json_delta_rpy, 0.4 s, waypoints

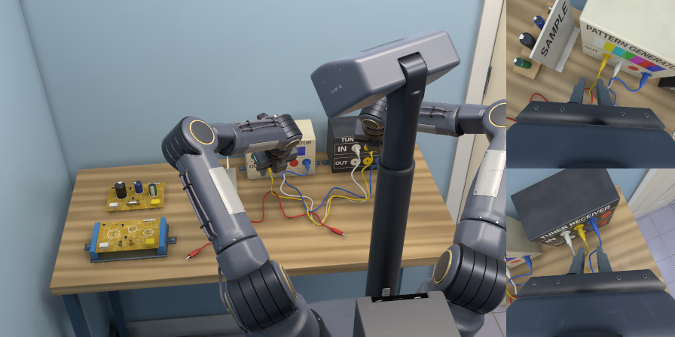R 634 -156 137, 48 -17 -86, -34 -94 0, 22. L 626 141 98, 47 16 -87, 33 -94 0, 22. Base. Camera -735 232 1165, 79 -3 -61, -7 -100 -4

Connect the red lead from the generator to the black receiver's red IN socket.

{"right": {"position": {"x": -45.9, "y": 31.6, "z": -15.7}, "rotation": {"roll": 0.2, "pitch": 0.6, "yaw": -29.6}}, "left": {"position": {"x": -51.1, "y": 47.3, "z": -8.9}, "rotation": {"roll": 0.3, "pitch": 0.6, "yaw": 29.2}}, "base": {"forward": -0.1, "left": 0.0, "turn_left": 0.0}}
